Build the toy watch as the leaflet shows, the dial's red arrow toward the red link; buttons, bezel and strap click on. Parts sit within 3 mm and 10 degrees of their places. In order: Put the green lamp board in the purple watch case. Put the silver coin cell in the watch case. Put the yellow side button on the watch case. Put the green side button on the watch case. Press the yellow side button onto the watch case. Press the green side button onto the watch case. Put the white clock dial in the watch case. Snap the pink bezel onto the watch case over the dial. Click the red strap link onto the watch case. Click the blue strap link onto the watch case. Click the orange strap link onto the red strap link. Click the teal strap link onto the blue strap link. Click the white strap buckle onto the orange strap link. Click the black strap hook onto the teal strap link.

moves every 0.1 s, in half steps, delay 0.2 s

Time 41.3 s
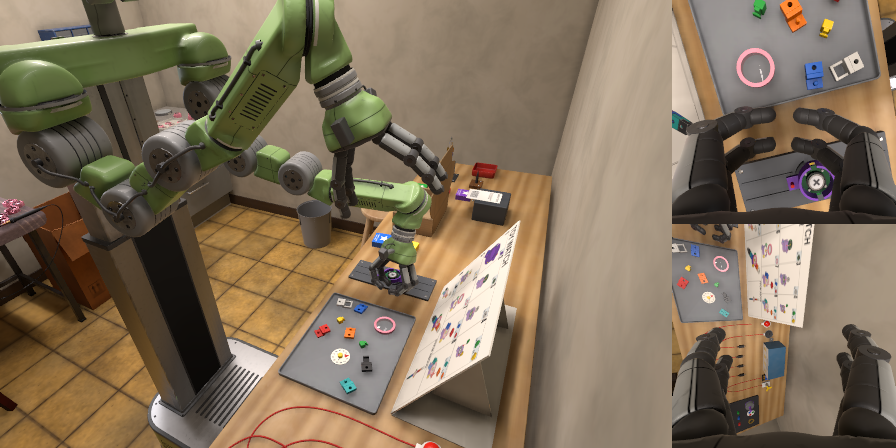C532 R511567377542590491584458466126t518426647i518574647m482574647r482426647e427558402 L520676443475594475430500572016t518516631i518484631m482484630r482516631e465607488

L478496489499570503500
L477498492499570503500
L477496492499572503500
L476496493500572504500
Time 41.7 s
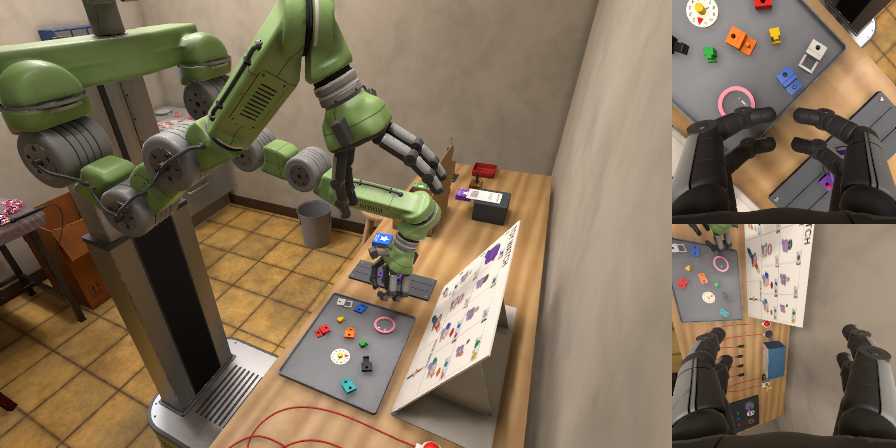C532 R511567377542590491584458466126t518426647i518574647m482574647r482426647e427558402 L516676441463593492477500597016t518516631i518484631m482484630r482516631e471601480

L476496493502570504500
L477496495501570502500e491494464
L477496495501572502500e482508467
L476496497502572504500
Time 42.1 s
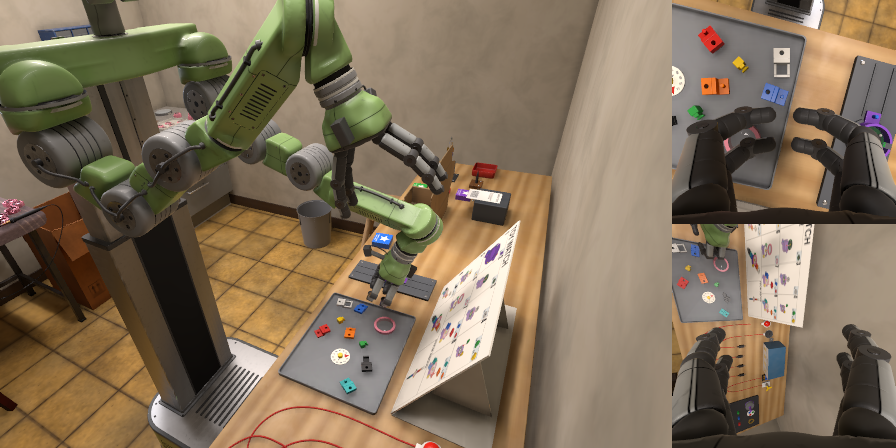C532 R511567377542590491584458466126t518426647i518574647m482574647r482426647e427558402 L512676439462592513531500595016t518516631i518484631m482484630r482516631e472596471

L476496497504570503500
L475496496503572501500
L474496494503572501500
L474498494504570503500
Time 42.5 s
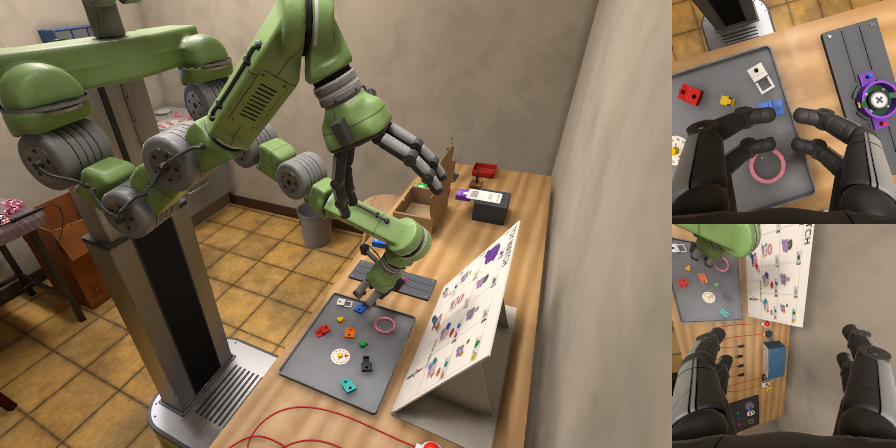C532 R511567377542590491584458466126t518426647i518574647m482574647r482426647e427558402 L508676438472590532575500566016t518516631i518484631m482484630r482516631e466600465

L474498494505570502500
L474498494504570500500
L474498494503570501500
L471498493503572501500
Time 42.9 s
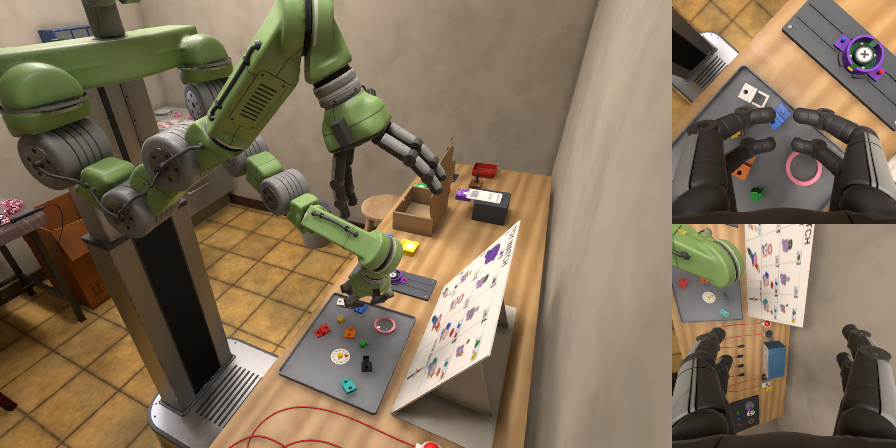C532 R511567377542590491584458466126t518426647i518574647m482574647r482426647e427558402 L504675436492589544599500517016t518516631i518484631m482484630r482516631e454610464

L470500491504572498500
L469502490504570498500
L467504491504570498500
L467508491504570498500
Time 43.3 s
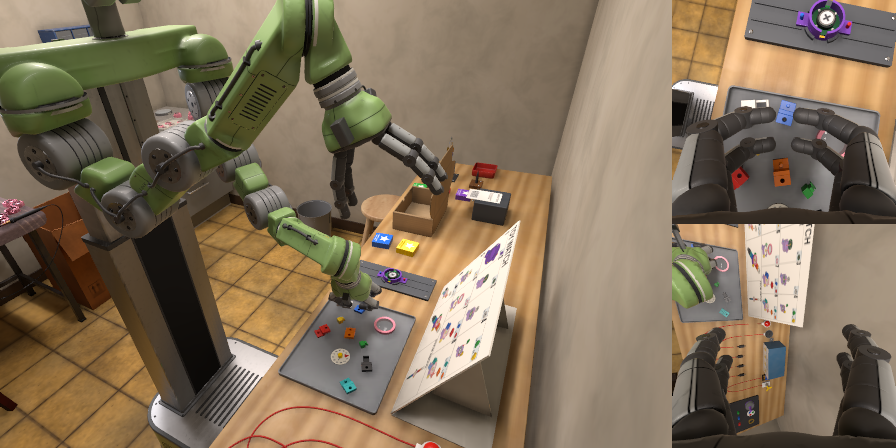C532 R511567377542590491584458466126t518426647i518574647m482574647r482426647e427558402 L499675434517588543593500464016t518516631i518484631m482484630r482516631e441623468

L470512491504564498500
L477516495504546498500
L485518497502528499500
L493512499500514500500
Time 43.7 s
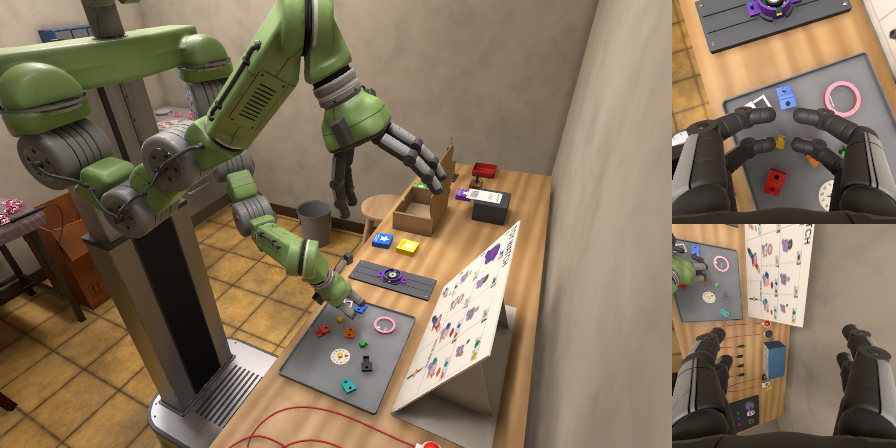C532 R511567377542590491584458466126t518426647i518574647m482574647r482426647e427558402 L493677432538587531563500423016t518516631i518484631m482484630r482516631e429634477

L498506501
hold
hold
hold
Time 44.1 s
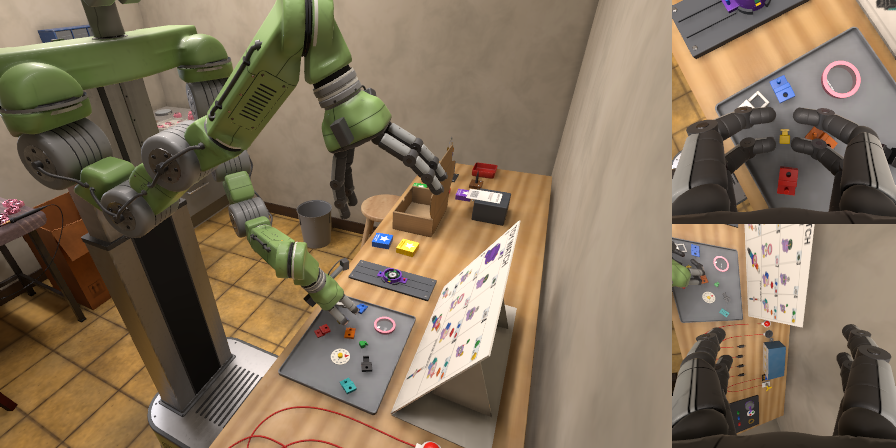C532 R511567377542590491584458466126t518426647i518574647m482574647r482426647e427558402 L491680431542587526552500415016t518516631i518484631m482484630r482516631e426636480

hold
hold
L499498503
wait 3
L497504499500502500500
L499510498
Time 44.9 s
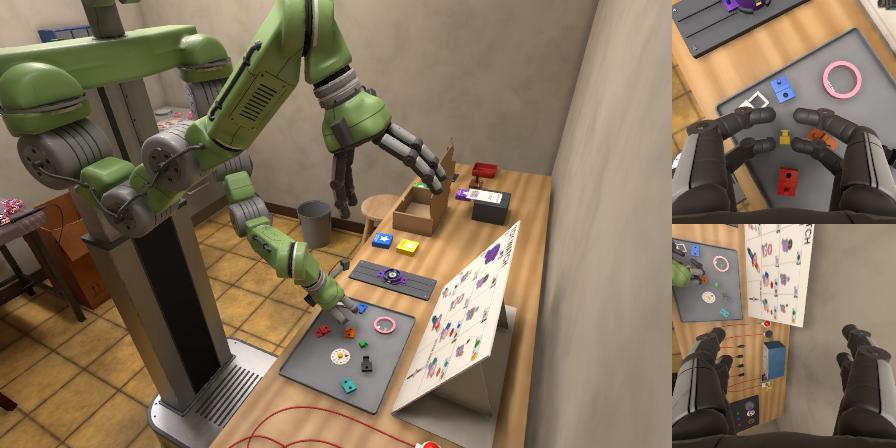C532 R511567377542590491584458466126t518426647i518574647m482574647r482426647e427558402 L491680431542587527553500415016t518516631i518484631m482484630r482516631e426636480

L499512498500502500500
L498510501
L498508501
L498506501
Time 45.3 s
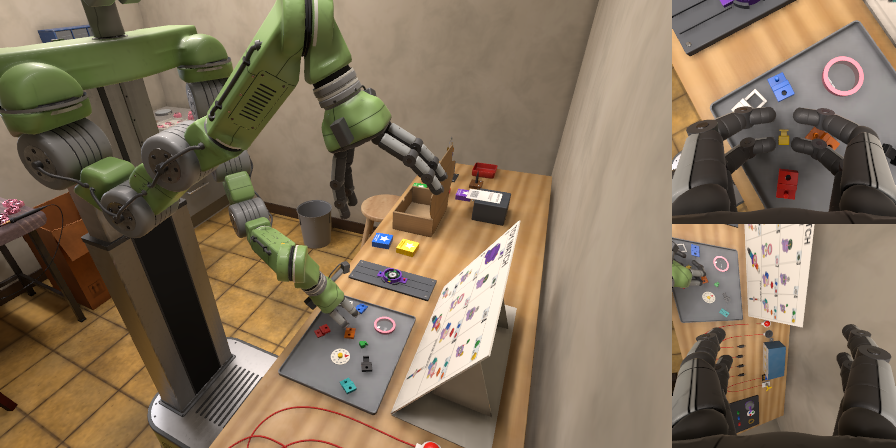C532 R511567377542590491584458466126t518426647i518574647m482574647r482426647e427558402 L491682430542587526552501414016t518516631i518484631m482484630r482516631e426636480

hold
L499500503
hold
hold
L498500501t500497500i500503500m500502500r500497500
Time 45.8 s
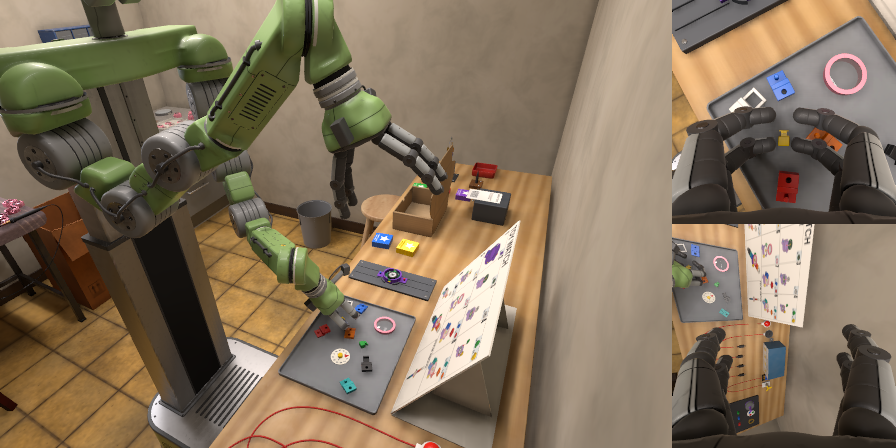C532 R511567377542590491584458466126t518426647i518574647m482574647r482426647e427558402 L491683431543587526551500414016t518516631i518484631m482484630r482516631e425637481

L498502501t500495500i500505500m500505500r500495500
Li500505500r500495500
Lt500496500i500505500m500505500r500495500
Lt500497500i500505500m500499500r500499500
Lt500497500i500505500m500499500r500500499
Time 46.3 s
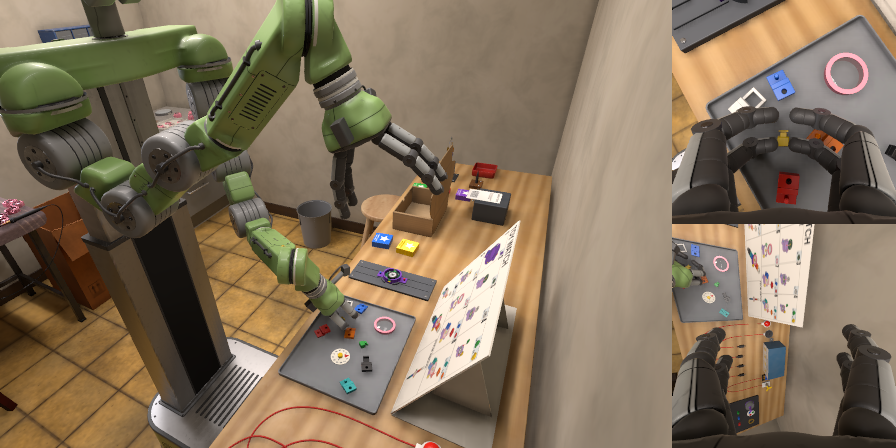C532 R511567377542590491584458466126t518426647i518574647m482574647r482426647e427558402 L491684431543587526551500414008t518512631i518488631m482487630r482513631e425637481

Lt500496500i500506500
Lt500496500
Lt500498499i500501499
Lt500499498i500503497m500504499r500497499
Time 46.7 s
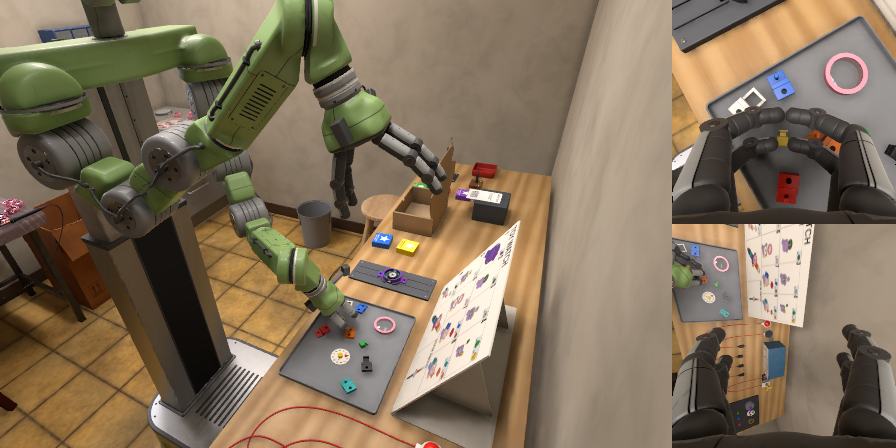C532 R511567377542590491584458466126t518426647i518574647m482574647r482426647e427558402 L491684431543587526551500414000t518508631i518493631m482486631r482512630e425637481

hold
L498496501i500504498r500496499
L498494501
L498488501m500503498
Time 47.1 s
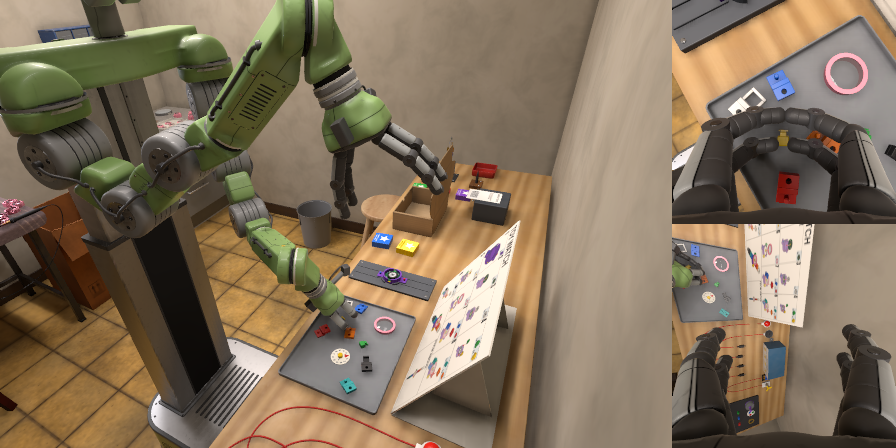C532 R511567377542590491584458466126t518426647i518574647m482574647r482426647e427558402 L491684431543587526551500414000t518507630i518494630m482487631r482512630e425637481

L499480503
L505472509499496498500t500498499
L515466519499492498500
L534470536500484500500
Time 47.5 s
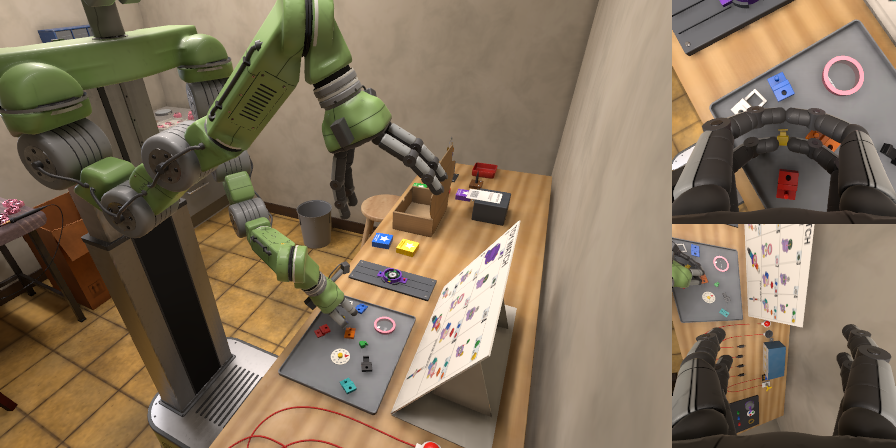C532 R511567377542590491584458466126t518426647i518574647m482574647r482426647e427558402 L491681431543587526551500414000t518508630i518495630m482487631r482512631e426636481

L553478555500474500500
L565488567500468500500
L569494571500466500500
L570498573500466500500
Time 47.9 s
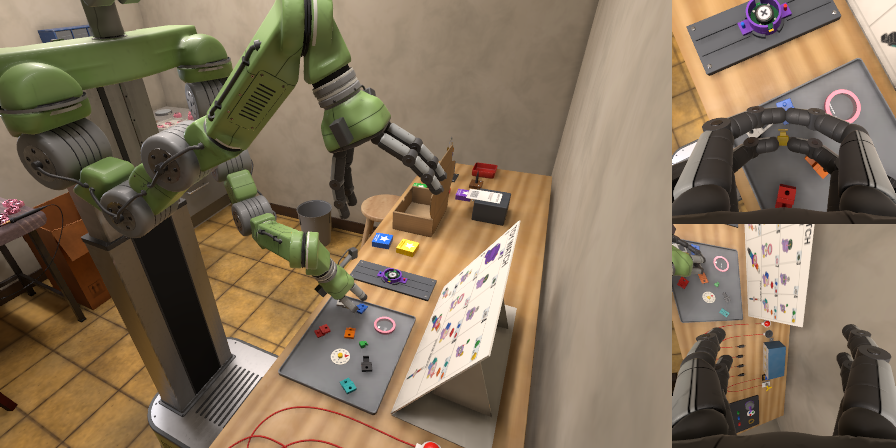C532 R511567377542590491584458466126t518426647i518574647m482574647r482426647e427558402 L498675438540587531562500421000t518508630i518495630m482487631r482512631e429635481

L567498572502466499500
L564498570502466499500
L561498565500468500500
L546502550499476498500
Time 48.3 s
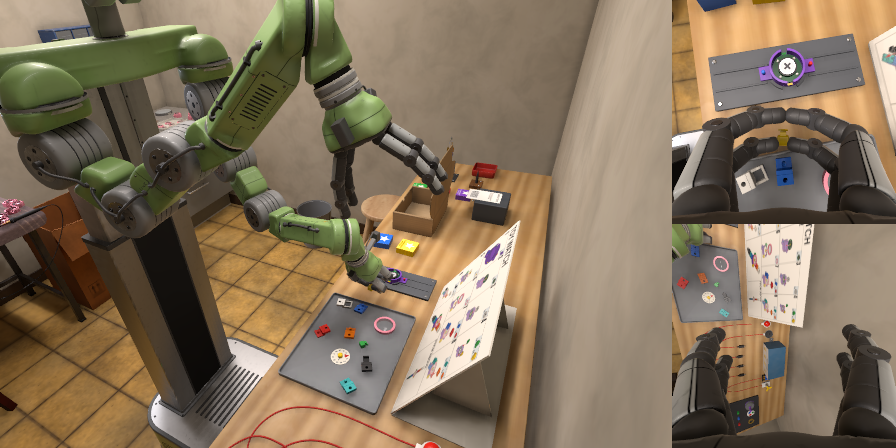C532 R511567377542590491584458466126t518426647i518574647m482574647r482426647e427558402 L514675454530587540580500440000t518508630i518495630m482487631r482512631e439632482

L529508532501486497500
L513508516502494499500t500499499
L500508504
L496504500499500498500
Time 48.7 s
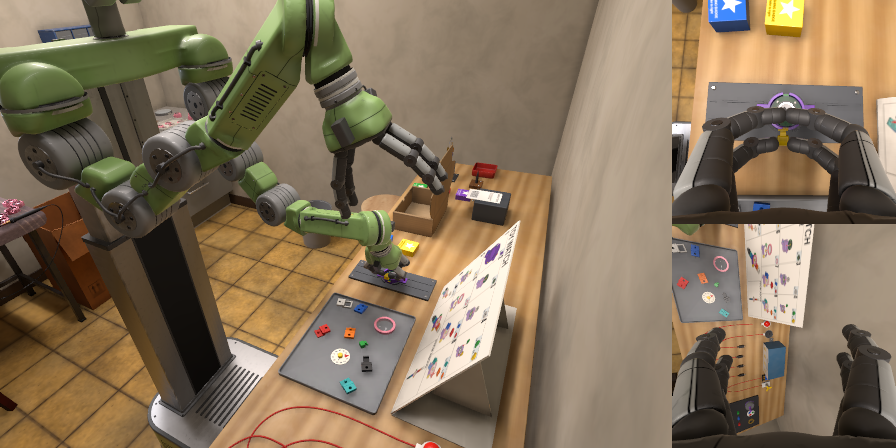C532 R511567377542590491584458466126t518426647i518574647m482574647r482426647e427558402 L524676465522587545590500455000t518508630i518495630m482487631r482512631e447628482

hold
hold
hold
hold
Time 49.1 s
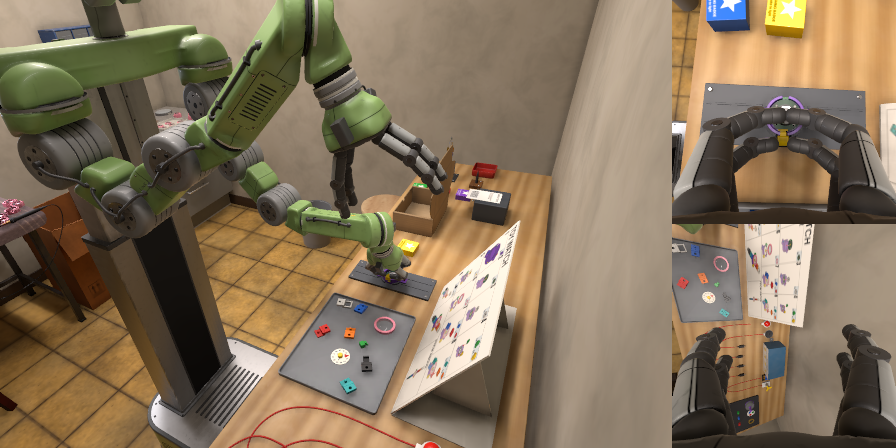C532 R511567377542590491584458466126t518426647i518574647m482574647r482426647e427558402 L524677466522587545590500456000t518508630i518495630m482487631r482512631e448628483

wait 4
L498500496512502493500i500502498
L496500493524504489500
L496504493518504492500
L498508496i500502499
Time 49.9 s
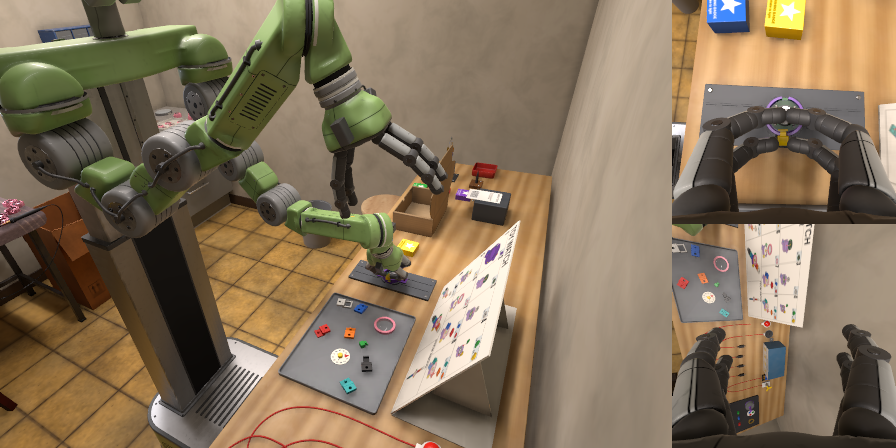C532 R511567377542590491584458466126t518426647i518574647m482574647r482426647e427558402 L525678466524585548590500456000t518508630i518495630m482487631r482512631e447628482

L498510501
L497508504
L497508504
hold
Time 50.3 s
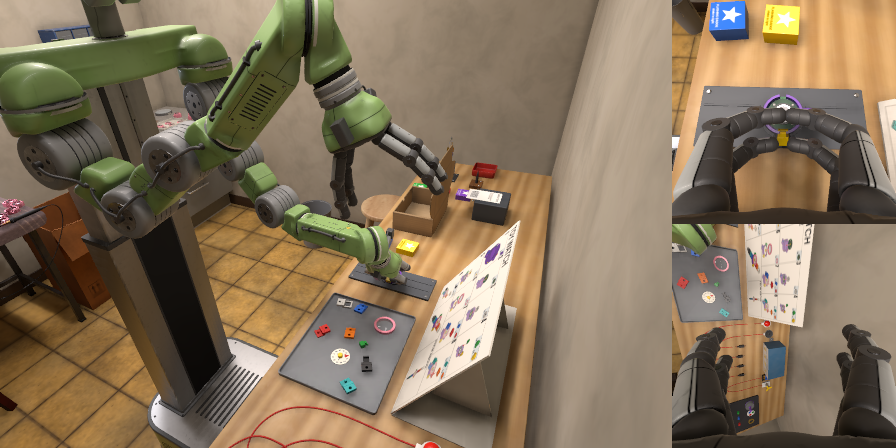C532 R511567377542590491584458466126t518426647i518574647m482574647r482426647e427558402 L524679465527580554589500454000t518508630i518495630m482487630r482512631e447628480

Lm500504499
hold
hold
L500498504
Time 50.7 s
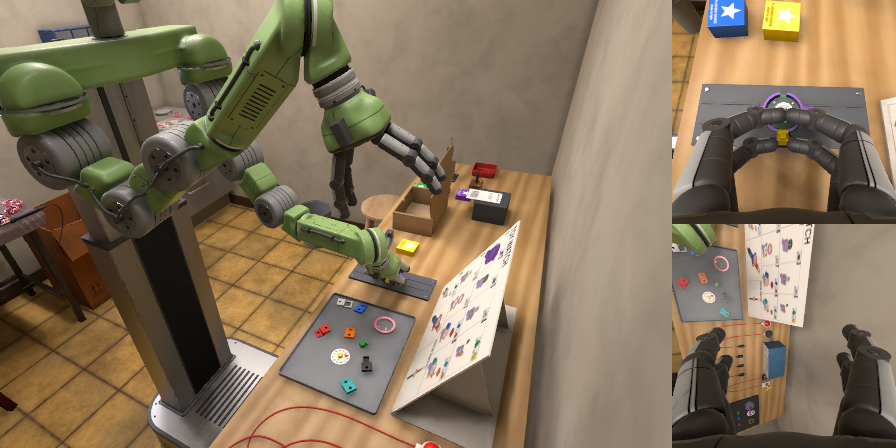C532 R511567377542590491584458466126t518426647i518574647m482574647r482426647e427558402 L524680464528580554589500454000t518508630i518495630m482487630r482511630e447628480

L500494504
L500490504
L497488504498500501500
L497488504492500502500
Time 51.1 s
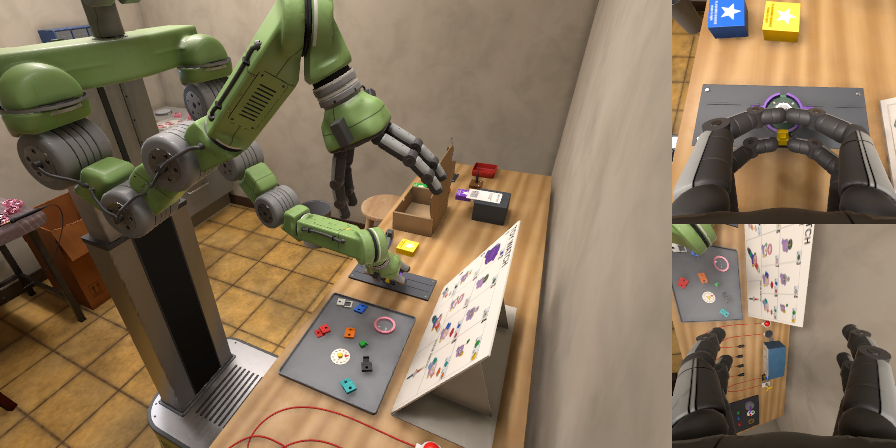C532 R511567377542590491584458466126t518426647i518574647m482574647r482426647e427558402 L524679464527580554589500454000t518508630i518495630m482487630r482511631e447628480

L500490504483500507500
L502496508467500518500
L502500508450500525500
L502504508445500528500
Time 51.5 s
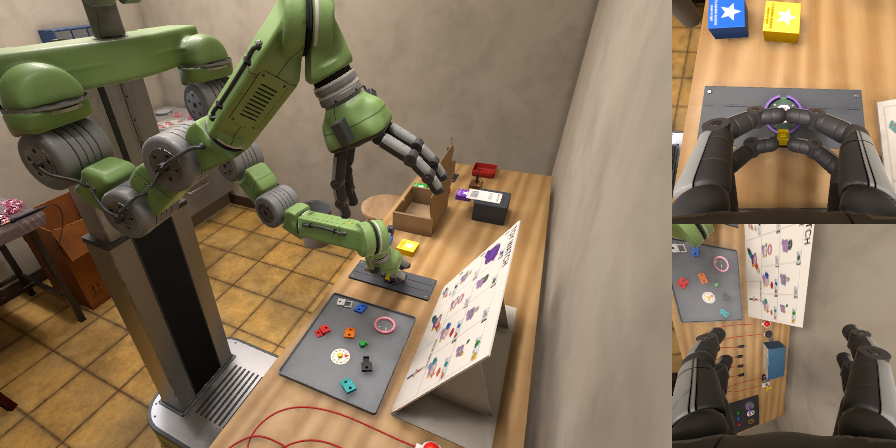C532 R511567377542590491584458466126t518426647i518574647m482574647r482426647e427558402 L525677465525584549589500454000t518508630i518495630m482487631r482512631e447628482

L502506508447500527500
L501504506459500520500
L499502503475498514500
L498500501488498507500
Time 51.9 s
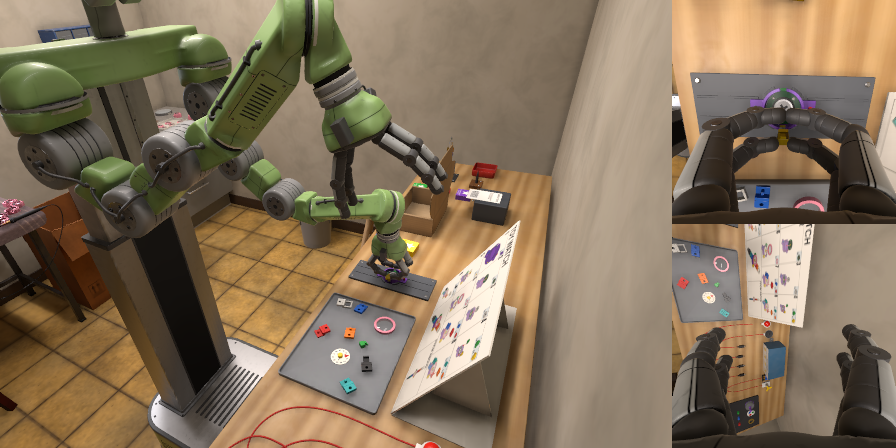C532 R511567377542590491584458466126t518426647i518574647m482574647r482426647e427558402 L525679465507599513589500454000t518508630i518495630m482487631r482512631e451628490

L497502499
hold
hold
hold
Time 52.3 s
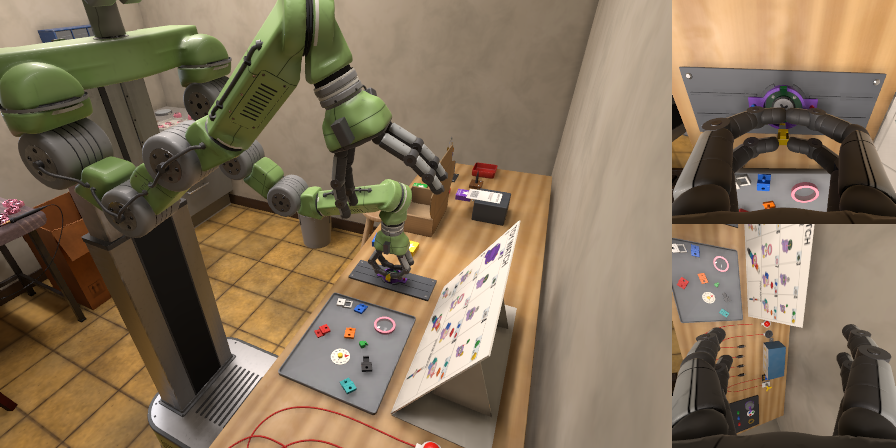C532 R511567377542590491584458466126t518426647i518574647m482574647r482426647e427558402 L525680465501600501589500455000t518508630i518495630m482487631r482512631e453627493

hold
L498498501
hold
Lt500498499i500503498
hold
L496500500500502500500
L495504498i500503499
L496506497500502500500t500499499
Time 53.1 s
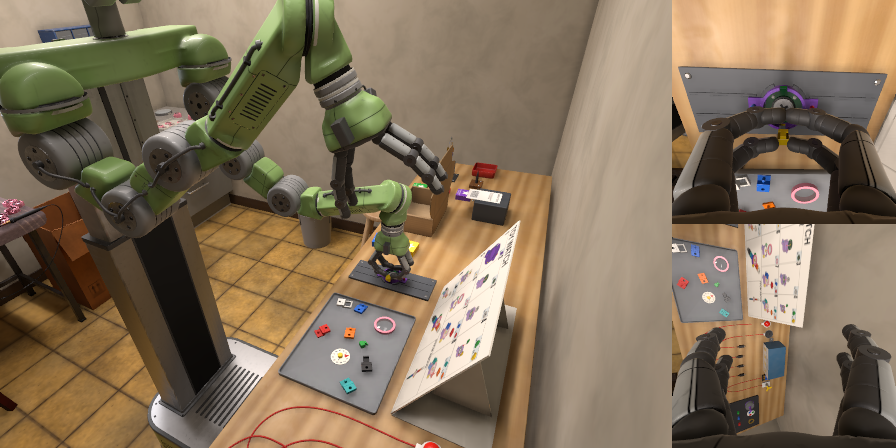C532 R511567377542590491584458466126t518426647i518574647m482574647r482426647e427558402 L525680465501600501589500455000t518508630i518495630m482487631r482512631e453627493

L497504499
L498502501
L498502501
L498502501
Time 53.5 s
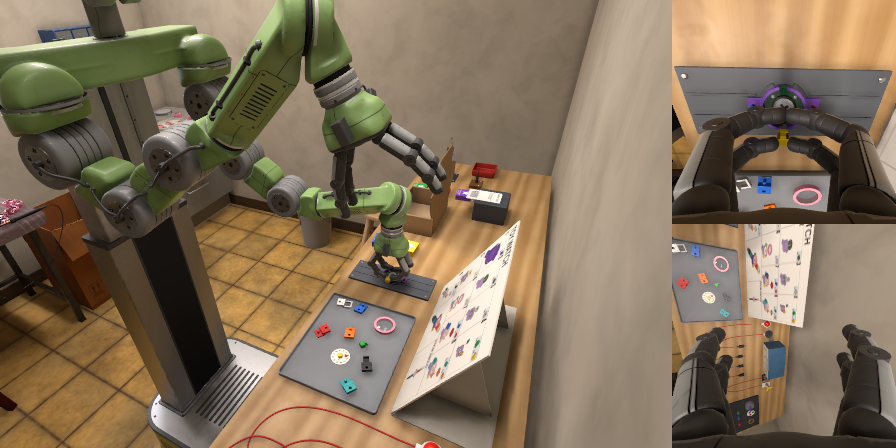C532 R511567377542590491584458466126t518426647i518574647m482574647r482426647e427558402 L525681465501600501588500453000t518508630i518495630m482487631r482512631e453627493

L497500504
hold
L499498503
L499500503
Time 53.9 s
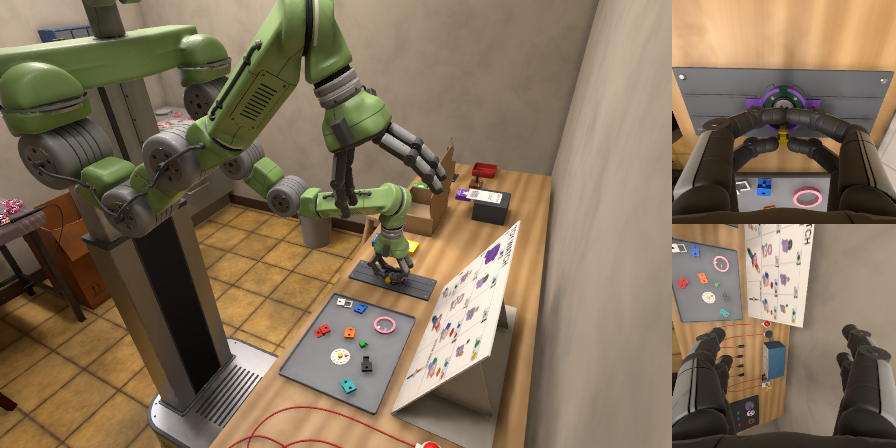C532 R511567377542590491584458466126t518426647i518574647m482574647r482426647e427558402 L525682465501600502589500453000t518508630i518495630m482487631r482512631e453628493

L498502501
L497504499
L497504499
L496506500
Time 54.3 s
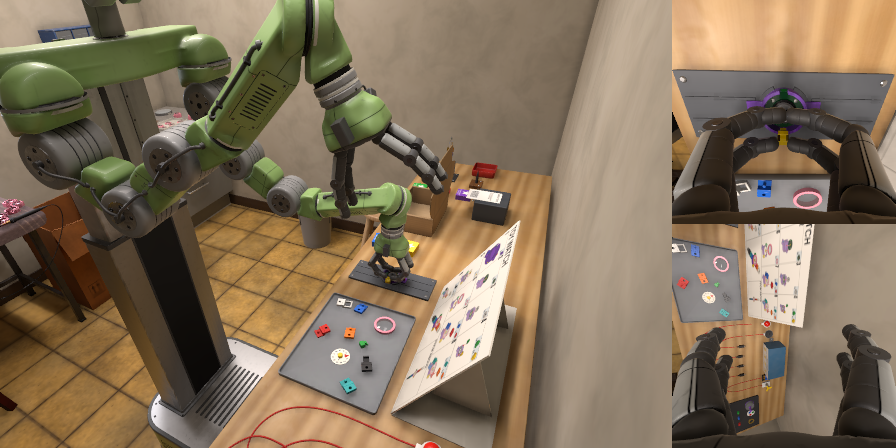C532 R511567377542590491584458466126t518426647i518574647m482574647r482426647e427558402 L525682466501600501589500454000t518508630i518495630m482487631r482512631e453628494

Li500502498
L498506501i500502499
L498506501
Li500502499
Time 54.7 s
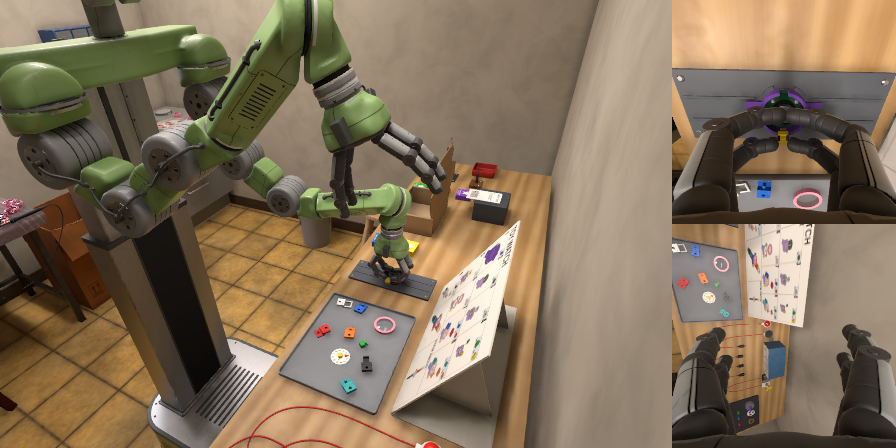C532 R511567377542590491584458466126t518426647i518574647m482574647r482426647e427558402 L525683466501600501589500454000t518508630i518495630m482487630r482512631e453628493

hold
hold
Lt500499500i500501499
L497498499t500503500i500496500m500501499r500500499
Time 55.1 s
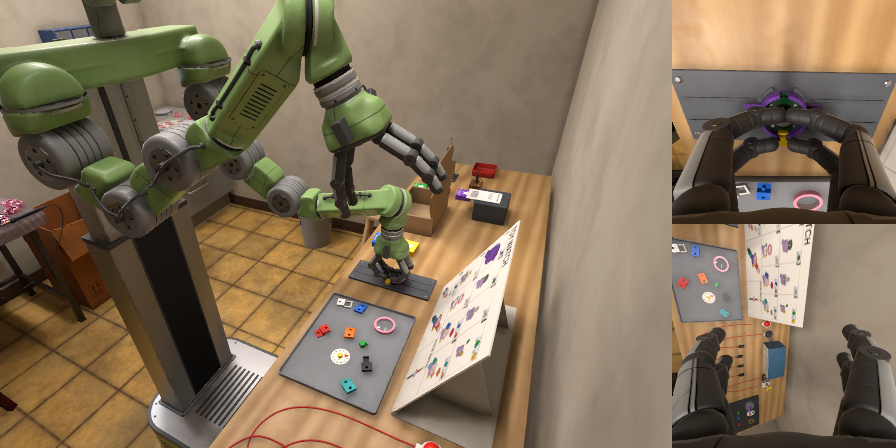C532 R511567377542590491584458466126t518426647i518574647m482574647r482426647e427558402 L525683466501600501589500453000t518508630i518495630m482487630r482512631e453628493

L497496499t500508501i500490501m500498500r500503500
L498494501t500509500i500489500m500496500r500505500
L498488501t500506500
L496482502t500502500
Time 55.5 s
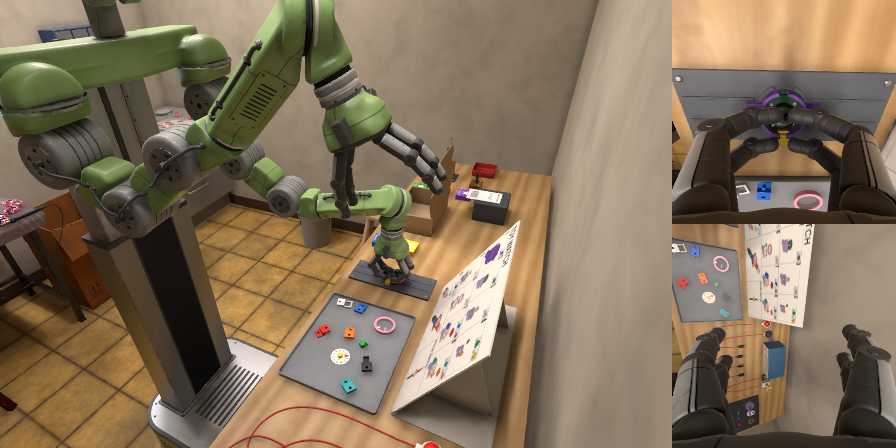C532 R511567377542590491584458466126t518426647i518574647m482574647r482426647e427558402 L525683466501600501589500453008t518513630i518489631m482486630r482513630e453628493

L496476500
L496474497
L494480485502506499500
L487490468505512497500
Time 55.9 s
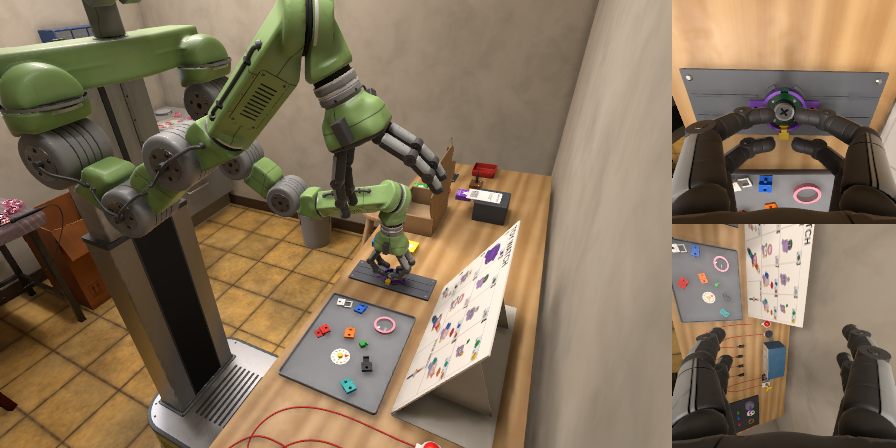C532 R511567377542590491584458466126t518426647i518574647m482574647r482426647e427558402 L525679466501600501589500454018t518517630i518483630m482483631r482517631e453627493

L477494437511522494500
L465494407515532490500
L458492391517536486500
L455494385516538484500
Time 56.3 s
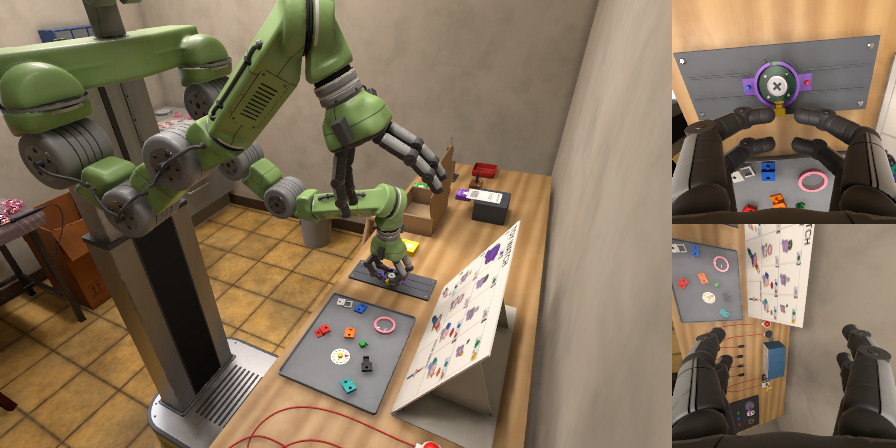C532 R511567377542590491584458466126t518426647i518574647m482574647r482426647e427558402 L521677456504600507582500443018t518517631i518483630m482483631r482517631e451626489

L452498385515540485500
L455500385514540483500
L455504390511538483500
L458508400507536484500
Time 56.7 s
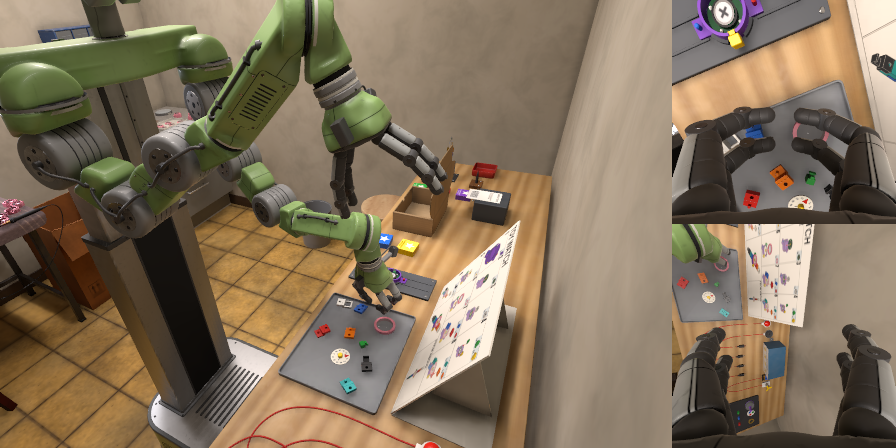C532 R511567377542590491584458466126t518426647i518574647m482574647r482426647e427558402 L514677434517597515565500424018t518517631i518483630m482483631r482517631e446625476

L469514428505526488500
L481516458502516492500
L490512482500508496500
hold
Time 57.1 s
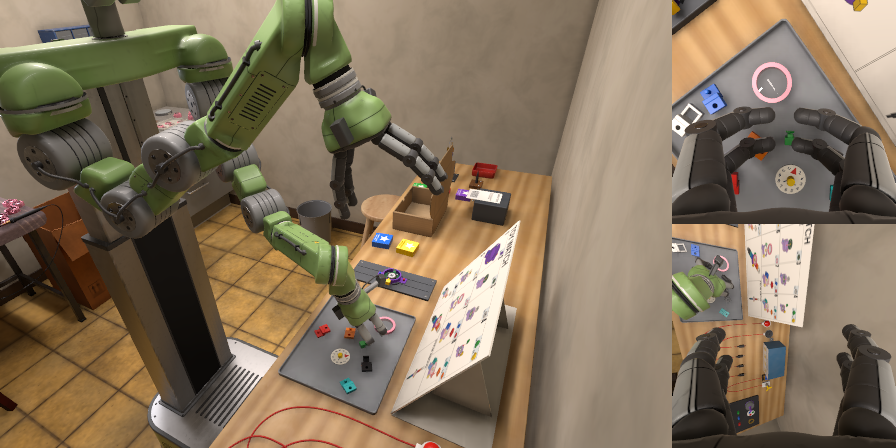C532 R511567376542590491584458466126t518426647i518574647m482574647r482426647e427558402 L505679412533593516543501410018t518517631i518483630m482483631r482517631e441623466

L499500503
hold
hold
hold
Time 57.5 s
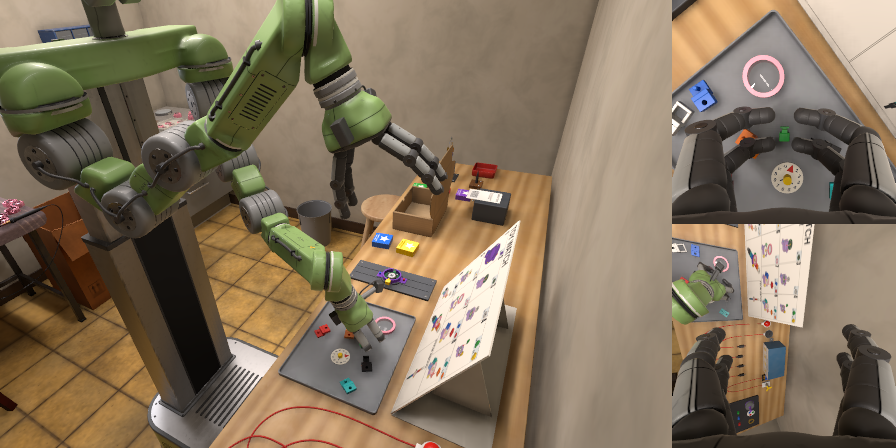C532 R511567377542590491584458466126t518426647i518574647m482574647r482426647e427558402 L505680410534593515541500409018t518517631i518483630m482483631r482517631e440623464

L498504501500504500500
L500510500500508500500
L500512500
L498510501
L498508501
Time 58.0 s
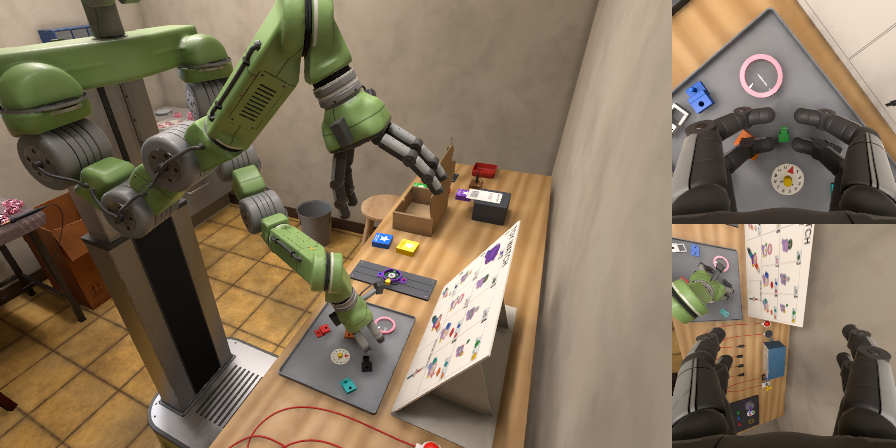C532 R511567377542590491584458466126t518426647i518574647m482574647r482426647e427558402 L505682410535593514538500407018t518517631i518483630m482483631r482517631e439623465

L498506501
hold
hold
hold
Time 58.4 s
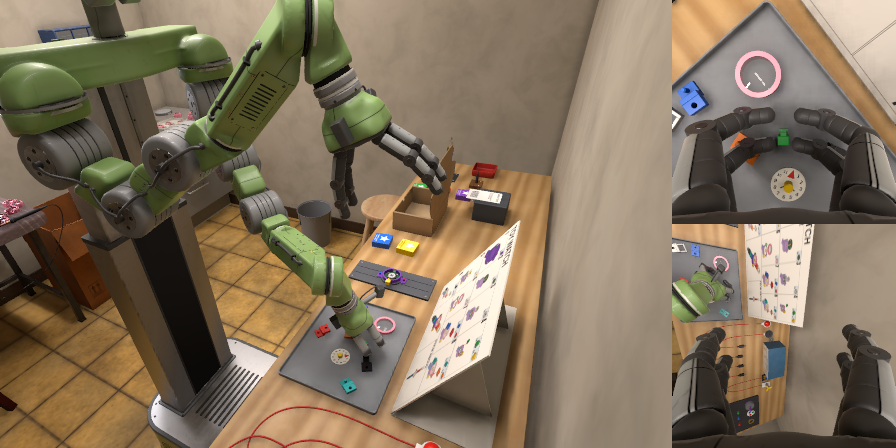C532 R511567377542590491584458466126t518426647i518574647m482574647r482426647e427558402 L505684410535593514537500407018t518517631i518483630m482483631r482517631e440623465

L497500504t500494500i500504500m500505500r500495500
L499502503
Lt500494500i500504500m500505500r500495500
Li500505500m500505500r500495500
Lt500497500m500500499r500500499
